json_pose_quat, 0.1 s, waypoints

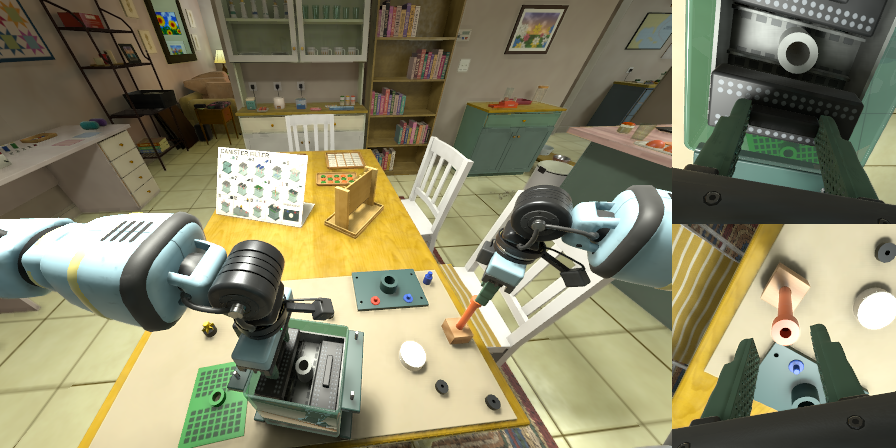R 431 -352 204, 0 0 -100, -71 71 0, 40. L 349 80 192, 0 1 -100, -97 23 0, 49. Base. Camera 173 -8 617, 78 -7 -62, -9 -100 0
{"right": {"position": [0.431, -0.352, 0.204], "rotation": [0.001, -0.384, 0.923, 0.000], "gripper": 0.040}, "left": {"position": [0.349, 0.080, 0.192], "rotation": [0.002, -0.621, 0.784, 0.002], "gripper": 0.049}, "base": [0.000, 0.000, 0.000]}

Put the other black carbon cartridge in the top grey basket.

{"left": {"position": [0.348, 0.080, 0.172], "rotation": [-0.001, -0.618, 0.786, -0.001], "gripper": 0.039}}
